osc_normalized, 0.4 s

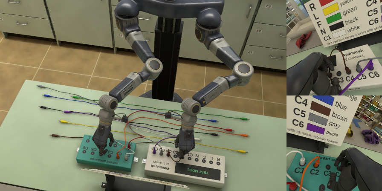R 696 -178 75, 8 20 -98, 94 -33 1, 9, tips 18 29 106, 18 64 107, 6 44 72, -10 41 61, -22 40 56. L 653 146 91, 4 -22 -97, -96 -27 2, 10, tips 18 -29 106, 18 -64 108, 6 -43 71, -10 -41 63, -21 -39 57. Base. Camera 1362 103 1427, -60 -10 -80, -18 98 1

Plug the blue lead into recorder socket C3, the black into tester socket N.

[-0.242, -0.489, 0.169, -0.277, 0.046, 0.075, 0.80, 0.000, 0.000, 0.000, 0.000, 0.000, 0.000, 0.000, 0.000, 0.000, 0.001, 0.001, 0.016, -0.001, -0.001, 0.013, -0.278, 0.260, 0.155, 0.293, 0.025, -0.060, 0.80, 0.000, 0.000, 0.000, 0.003, -0.006, 0.000, 0.000, 0.000, 0.000, 0.000, 0.001, 0.014, -0.003, 0.000, 0.013, 0.000, 0.000, 0.000]
